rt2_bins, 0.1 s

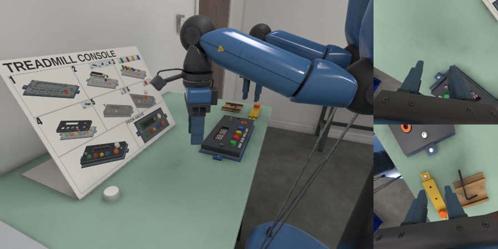R 326 -171 82, 0 0 -100, 98 -22 0, 36. L 396 231 89, 0 -1 -100, 48 -88 0, 49. Base. Camera 223 676 328, 37 -83 -41, -91 -41 2

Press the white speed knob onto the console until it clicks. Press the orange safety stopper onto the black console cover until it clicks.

0 123 109 128 128 128 137 135 137 143 128 128 129 133 123 128 128 128
